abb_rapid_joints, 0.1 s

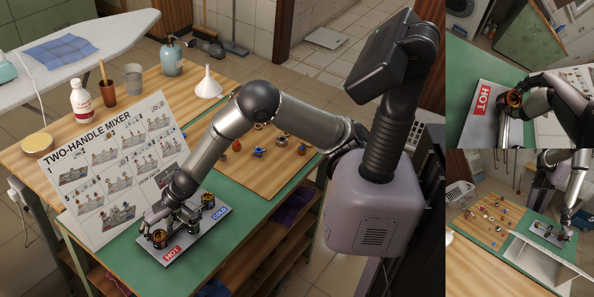R joints 132 -12 2 103 -53 16 47, 543 -52 60, 0 0 -100, 93 37 0, 35, tips 13 15 104, 20 63 106, 5 63 105, -8 36 48. Torso joints 748. Base. Camera 302 625 1000, 7 -74 -67, -100 -9 -1
MoveAbsJ [131.6,-12.0,1.6,103.2,-53.3,15.7,47.2], vmax, fine, tool0;
g_MoveTo 35.3;
Set_thumb [13.1,15.0,104.4];
Set_index [20.2,62.7,105.7];
Set_middle [5.0,63.1,105.2];
Set_ring [-8.4,36.1,47.9];
Set_torso [748.2];
Set_base [0.0,0.0,0.0];

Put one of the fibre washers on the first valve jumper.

MoveAbsJ [131.1,-12.6,1.2,103.2,-52.5,16.3,46.8], vmax, fine, tool0;
g_MoveTo 20.4;
Set_thumb [13.7,22.1,103.4];
Set_index [19.1,58.4,104.6];
Set_middle [5.2,59.9,104.0];
Set_ring [-8.4,36.1,47.8];
Set_base [-0.2,-0.1,0.0];
